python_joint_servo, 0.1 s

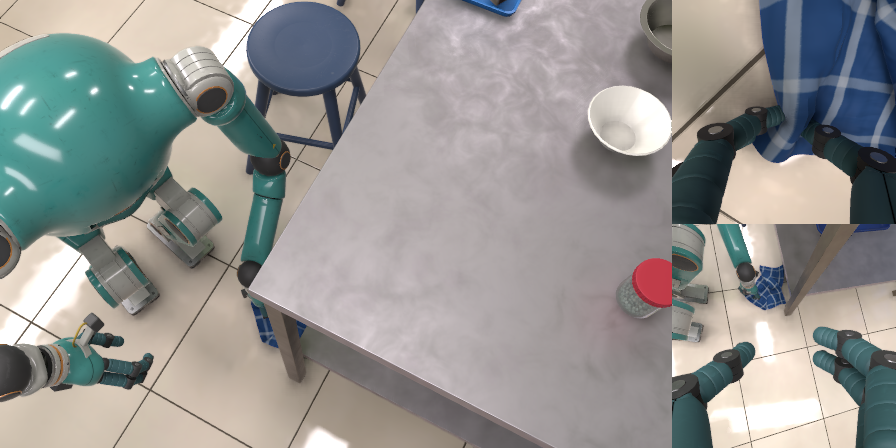R joints 83 92 -5 132 118 -82 57, 446 -169 685, 8 52 -85, 98 14 17, 50, tips 0 -34 145, 12 33 146, -12 33 147. L joints 51 28 -56 71 -161 56 35, 330 136 16, 0 1 -100, 91 -42 0, 22, tips 0 21 144, 12 -3 145, -12 -32 146. Torso joints 76. Camera 852 -93 1723, -29 29 -91, 70 72 0
right.servo_j([1.450, 1.612, -0.083, 2.299, 2.068, -1.425, 0.995])
right.gripper.move(0.050)
right.move_thumb(0.000, -0.034, 0.145)
right.move_index(0.012, 0.033, 0.146)
right.move_middle(-0.012, 0.033, 0.147)
left.servo_j([0.896, 0.481, -0.975, 1.237, -2.818, 0.980, 0.613])
left.gripper.move(0.022)
left.move_thumb(0.000, 0.021, 0.144)
left.move_index(0.012, -0.003, 0.145)
left.move_middle(-0.012, -0.032, 0.146)
torso.move(0.076)

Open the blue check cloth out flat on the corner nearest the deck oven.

right.servo_j([1.452, 1.611, -0.085, 2.298, 2.068, -1.426, 0.996])
right.gripper.move(0.049)
right.move_index(0.012, 0.032, 0.146)
left.servo_j([0.897, 0.477, -0.975, 1.225, -2.820, 0.968, 0.611])
left.gripper.move(0.007)
left.move_thumb(0.000, 0.014, 0.141)
left.move_index(0.012, 0.003, 0.143)
left.move_middle(-0.012, -0.022, 0.145)
